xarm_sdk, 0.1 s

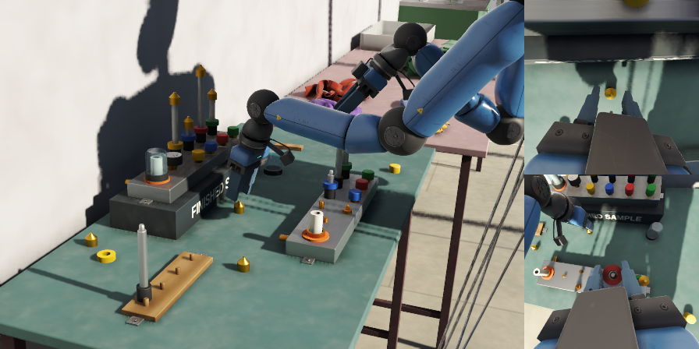R 466 -69 233, 61 20 -77, 31 -95 0, 34. L 660 96 53, 27 -6 -96, -21 -98 0, 42. Base. Camera 109 1485 655, 31 -88 -35, -94 -35 3
right.set_servo_cartesian([466.4, -68.9, 232.8, 179.8, -40.1, 18.0])
right.set_gripper_position(311)
left.set_servo_cartesian([660.1, 96.1, 53.3, 179.8, -16.4, -12.0])
left.set_gripper_position(376)
base.move(0.0, 0.0, 0.0)

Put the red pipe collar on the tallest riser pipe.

right.set_servo_cartesian([466.7, -68.9, 224.3, 179.8, -40.1, 18.0])
right.set_gripper_position(195)
left.set_servo_cartesian([660.2, 96.1, 53.3, 179.8, -16.4, -12.0])
base.move(-0.1, 0.1, 0.0)
